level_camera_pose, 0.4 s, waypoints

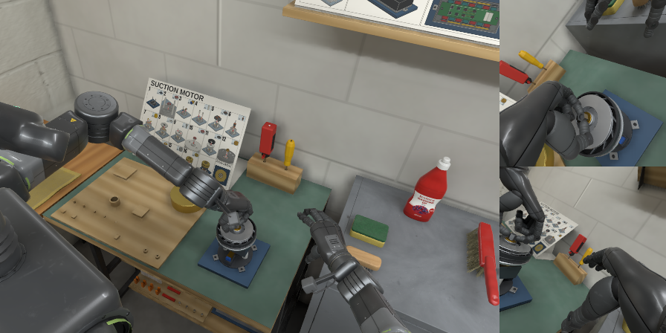R 195 716 579, -23 76 61, -16 -64 75, 96, tips 15 -12 123, 21 106 124, 4 106 125, -13 107 122, -28 104 102. L 12 740 622, -1 100 0, -76 -1 -65, 3, tips 18 -33 106, 18 -58 107, 6 -43 73, -10 -41 65, -21 -39 58. Base. Camera 868, 4 64 77, 100 -7 0
R549679395477576561484436575096t500500500i500500500m500500500r500500500l500500500 L503685406499600500424499435003t500500500i500500500m500500500r500500500l500500500 B500500500

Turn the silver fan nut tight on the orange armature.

R549679395476576560483436575096 L503685406499600500400499500000t500493497i501507497m500500496r500500496l501500497
